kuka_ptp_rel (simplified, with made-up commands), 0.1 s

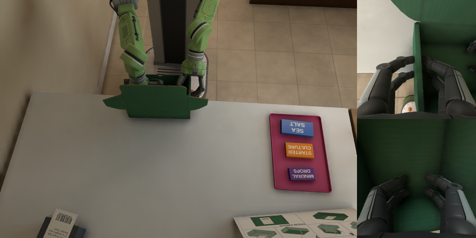R joints -16 2 63 36 37 -115 51, 574 -60 881, 14 1 -99, 99 6 14, 34, tips 18 -25 146, 18 25 147, -18 25 147, -18 -24 146. L joints -10 -45 80 67 19 -76 122, 542 128 907, 62 -7 -78, -1 -100 9, 8, tips 19 15 143, 18 -9 141, -18 -10 141, -18 18 144. Torso joints 722. Base. Camera 1130 146 1932, -43 -5 -90, -9 100 -1

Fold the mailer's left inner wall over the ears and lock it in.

R: PTP_REL {A1 -0.01, A2 -0.07, A3 0.06, A4 0.05, A5 0.01, A6 -0.03, A7 0.02}
R: GRIP(37.6)
L: PTP_REL {A1 -0.01, A2 -0.06, A3 0.01, A4 0.07, A5 0.00, A6 -0.01, A7 0.01}
L: GRIP(0.0)
